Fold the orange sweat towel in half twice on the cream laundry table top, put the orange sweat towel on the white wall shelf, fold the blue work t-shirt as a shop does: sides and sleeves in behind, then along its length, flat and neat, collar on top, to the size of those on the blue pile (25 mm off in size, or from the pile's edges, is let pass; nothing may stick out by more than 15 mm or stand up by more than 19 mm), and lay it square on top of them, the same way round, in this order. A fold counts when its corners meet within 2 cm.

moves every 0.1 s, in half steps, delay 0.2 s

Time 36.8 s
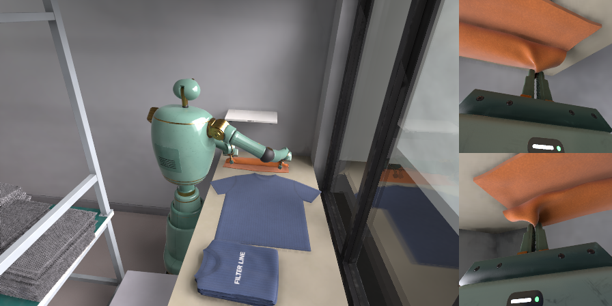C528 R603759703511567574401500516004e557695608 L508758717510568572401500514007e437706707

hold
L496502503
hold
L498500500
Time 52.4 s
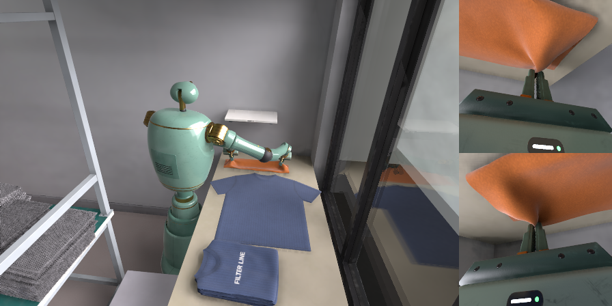C528 R602762702507581558401499513004e555699616 L507762718507581558401500513007e433705697

L501506504498500498500
hold
R500498500
L498498500
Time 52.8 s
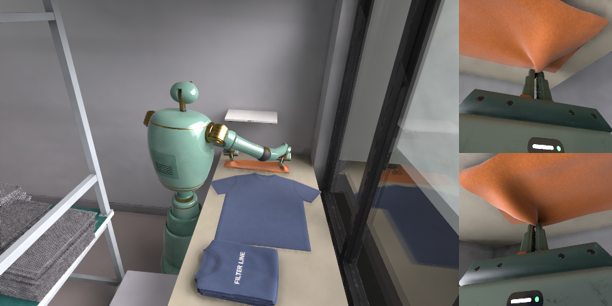C528 R602765704507582557401500513004e554700619 L508764720508582557401501513007e433705697

hold
R500500500 L498500502
R500502502 L499502504
R501504504 L499504506
R501506504 L499506510
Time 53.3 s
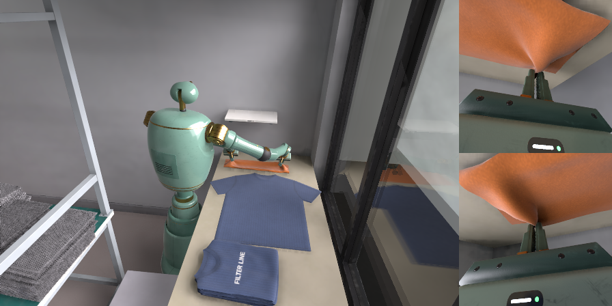C528 R602765704507582557401500513004e554700619 L508764720508582557401501513007e432705697

R501508504 L500508512
R501510504 L500510514
R501508506 L500508512
R501506504 L499506510
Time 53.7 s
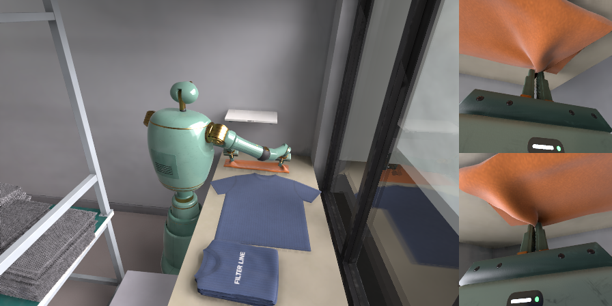C528 R602767705507582557401500513004e553700622 L508766723508582557401501513007e433705697

R500504502 L501504508
R500504502 L501504506
hold
hold
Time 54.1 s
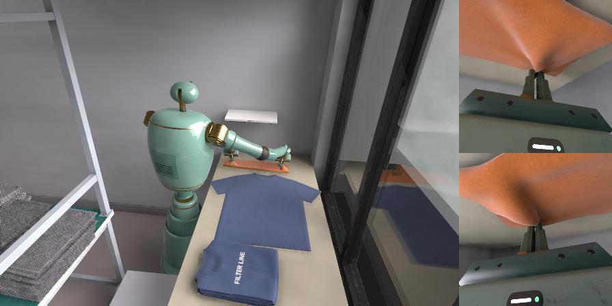C528 R602768706507582557401500513004e552701623 L508768725508582557401501513007e434704697

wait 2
L498500500
hold
R500500500 L498502500
R500502500
hold
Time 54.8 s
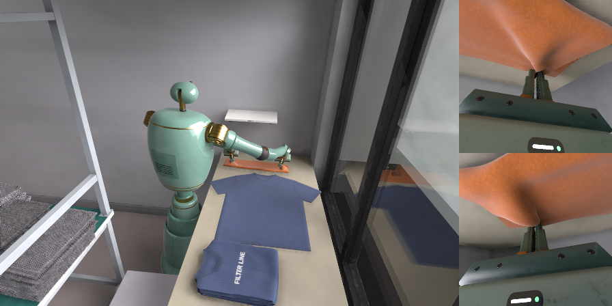C528 R602768706507582557401500513004e552701624 L508768725508582557401501513007e434704697

R502500500500500500510 L500502500500500502507
L498502500
R504500499500500500510 L494500501500500500509
R504498499 L494498499
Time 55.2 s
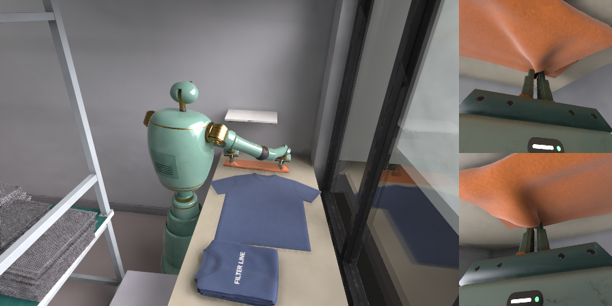C528 R603769706507582557401500513014e552701624 L508768725507582557401500513014e434704696

R506496499500502500505 L494498499500500500505
R506498499 L494498499
R504500499500500500504 L494500501500500500504
R504500499 L494498501
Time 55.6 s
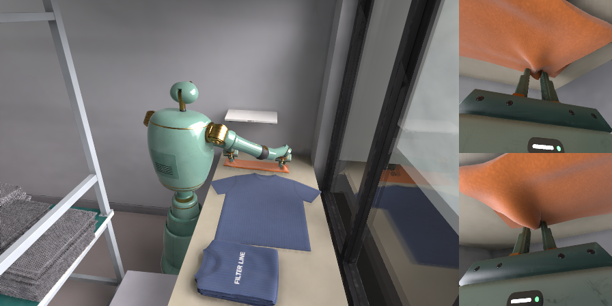C528 R604769706508582557401500513022e552700626 L507768725507582557401500513023e432705698

R504498499500500500505 L494496501500500500504
R506498499 L492498499
R506500499500500500504 L494500499500500500505
R504500499 L494502499
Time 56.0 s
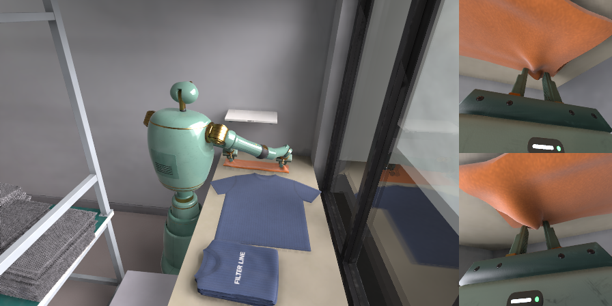C528 R605769706507582557401500513031e552700627 L506768725507582557401500513031e431706699

R504498497500500498505 L494502501500500500504
R506498499 L494500501
R506500499500500500500 L494498501
L494498501
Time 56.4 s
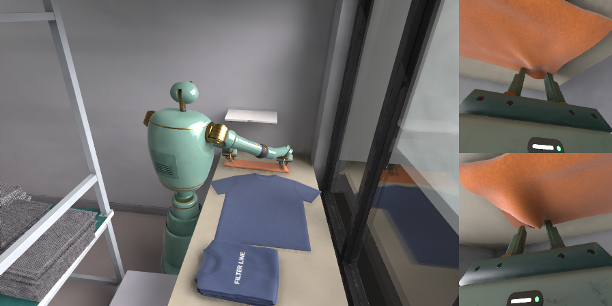C528 R606769706508582557401500513040e551700629 L504768725508582557401500513040e430706699

hold
R500500498
hold
hold
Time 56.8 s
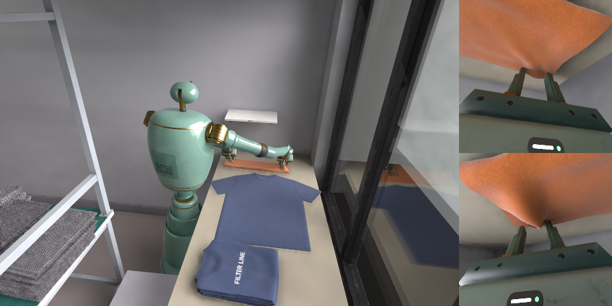C528 R607769706507582557401500513040e551699630 L504768726508582557401500513040e429707700

hold
R500490498 L500492498
R499480496 L499482496
R499472494 L499472494
R497466492 L497466492500502500500
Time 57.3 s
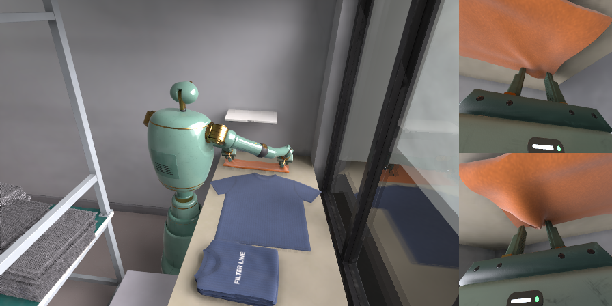C528 R607768706507582557401500513040e552699628 L504767725508582557401500513040e429707700

R496468488498500500500 L495464493498506500500
R498474486496500501500 L489464492496512503500
R498478486494500501500 L481464493494514503500
R498480484494500501500 L471468494494514503500e462502532
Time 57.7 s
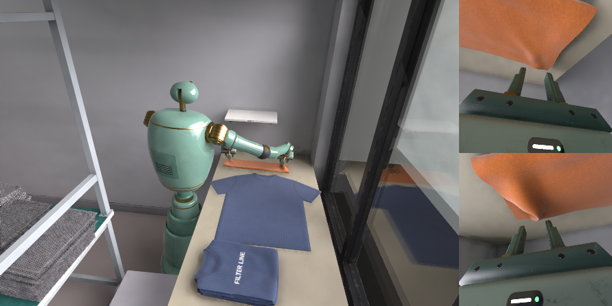C528 R606762704508583556401500513040e555698621 L503760724509583556401500516040e425707704

R495484482494500501500 L459470496494514501500e453504537
R497488478494500501500 L451474497494516501500
R497490480496500501500 L449480499494514503500
R498492484496500501500 L452486501496512503500
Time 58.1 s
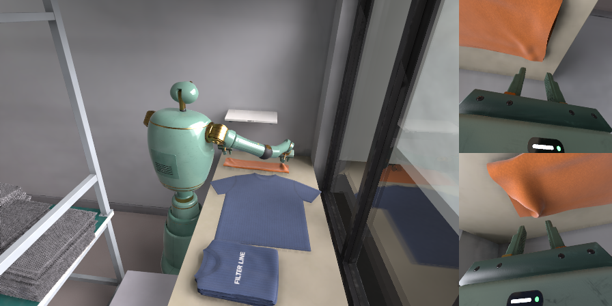C528 R606758700508585552401500514040e557696617 L496753723515585551404501528040e415708711

R498498488 L460492500496508503500
R499498490498500500500 L470496500498504502500
L484498500
hold
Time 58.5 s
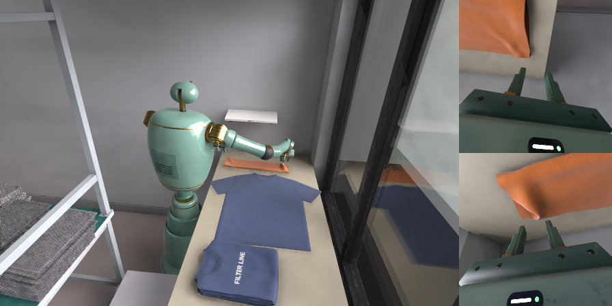C528 R606757697507586550401501514040e557695614 L487750723518586547406500535040e406710715

hold
R497500507
R494500513
R493502519502500500500
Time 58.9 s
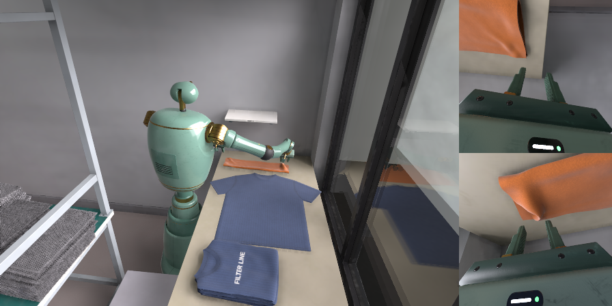C528 R606757697507587550401501514040e557695614 L486750723518586547407500535040e406710715

R491506522504500499500
R489510524504500499500 L500500500500502500500
R489514524504500499500
R491514520504500499500
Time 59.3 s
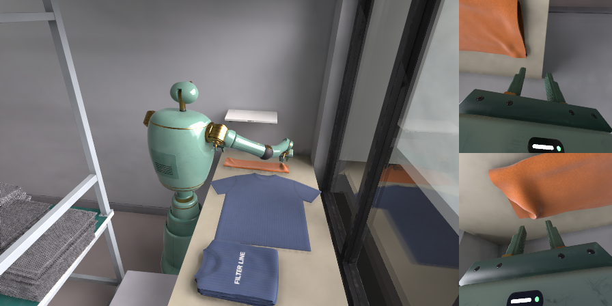C528 R604759702507585551401500514040e556696618 L486750723518586547407500536040e406710715

R492516515504500499500
R495520507
R494522503502500500500
R498524498
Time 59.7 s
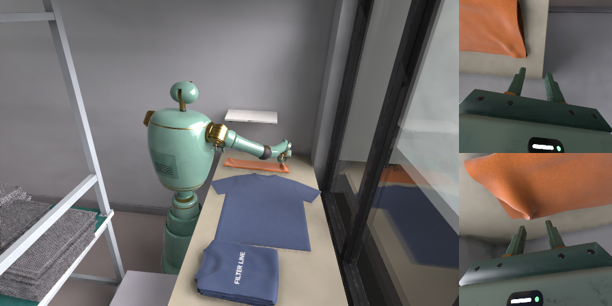C528 R602762705507584553401500514040e554698621 L486750723518586547407500536040e406710716

R498522498
R498518500
R500512500
hold
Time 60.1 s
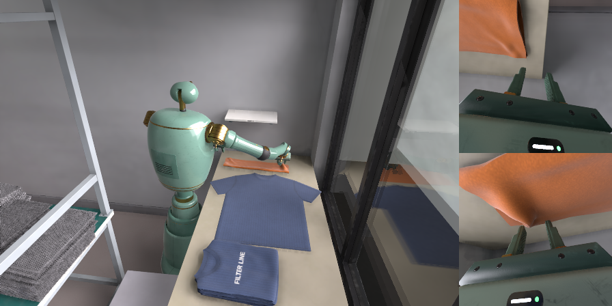C528 R602767705507584554401500513040e553700623 L486750723518586547407500536040e406710716

R498500500 L500498498
hold
hold
hold
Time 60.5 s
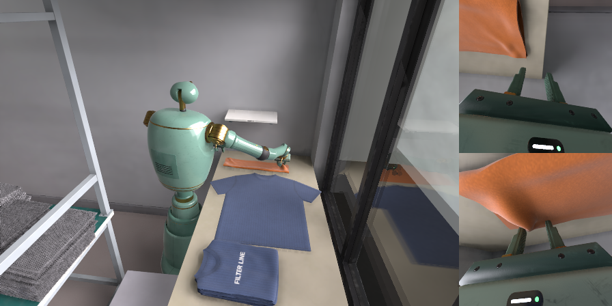C528 R602768705507584554401500514040e552701623 L486750723518586547407500536040e406710716

hold
R500498498
R502498498
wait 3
R498500498
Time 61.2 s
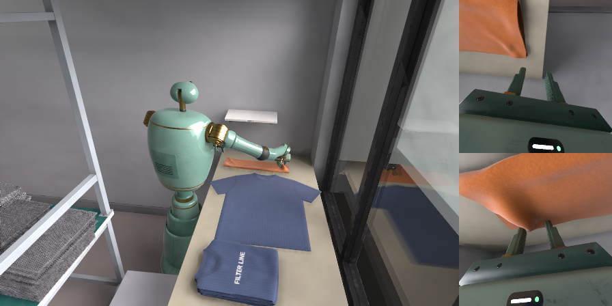C528 R602768705507584554401500514040e553701623 L486750723518586547407500536040e406710715

hold
R500502498
R500502500
R500502500
hold
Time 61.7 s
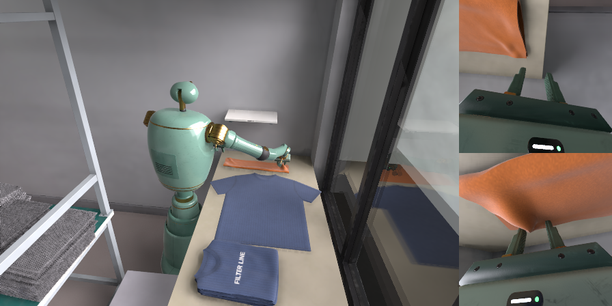C528 R602769705507584554401500514040e552701623 L486750723518586547407500536040e406710715

R500502500
hold
R498502500
hold
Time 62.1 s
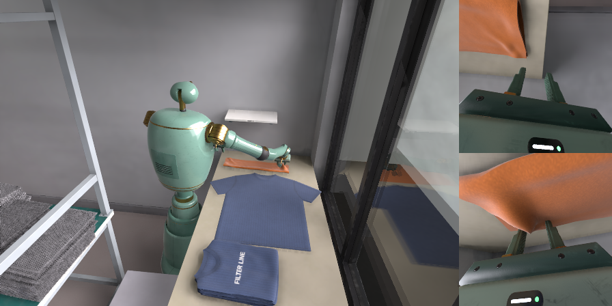C528 R602769705507584554401500513040e552701624 L486750723518586547407500536040e406710715

hold
hold
R502500500500500500504
hold
R504500499500500500504
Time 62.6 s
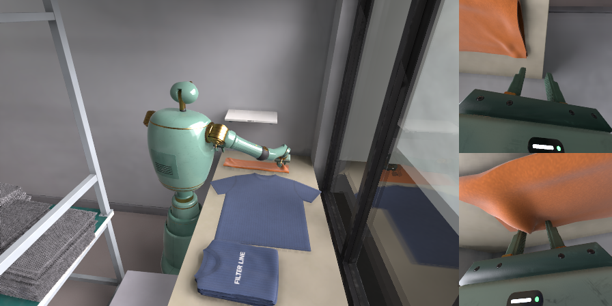C528 R602770705507584554401500514044e552701624 L486750723518586547407500536040e406710715

R506500499
R504502499500500500504
R504502499
R504500499500500500504
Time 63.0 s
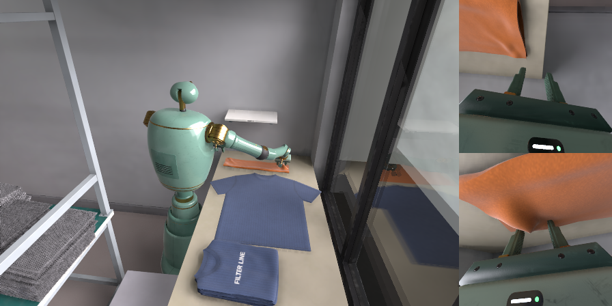C528 R603770705507584554401500513052e552701625 L486750723518586547407500536040e406710715

R504500499
R504502499500500500504
R506502499
R506500501500500500504
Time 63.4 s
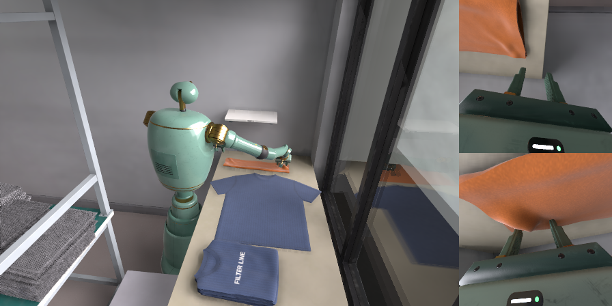C528 R604770705507584554401500513060e551701627 L486750723518586547407500536040e406710715

hold
R504502499500500498504
R504502499
R504500499
